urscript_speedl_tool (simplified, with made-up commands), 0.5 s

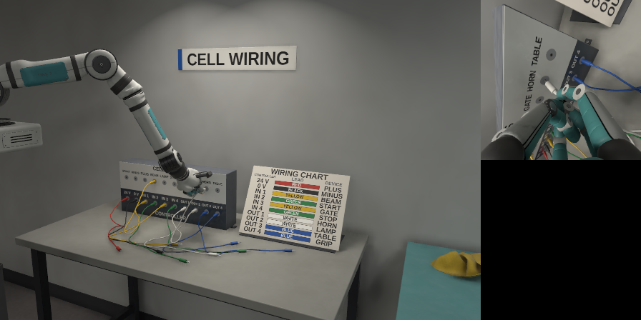R -171 464 1595, 33 65 69, -76 61 -21, 16, tips 0 28 98, 6 -6 142, -7 -11 122, -5 3 142, -26 -8 109. Base. Camera 643, 0 20 98, 100 -1 0

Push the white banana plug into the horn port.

speedl(in_tool([-0.012, -0.015, 0.020, 0.00, 0.00, 0.00]), a=5)
rq_move(230)
set_thumb([0.000, 0.000, 0.000])
set_index([0.000, 0.000, 0.000])
set_middle([0.000, 0.000, 0.000])
set_ring([0.000, 0.000, 0.000])
set_little([0.000, 0.000, 0.000])
set_base([0.000, 0.000, 0.000])
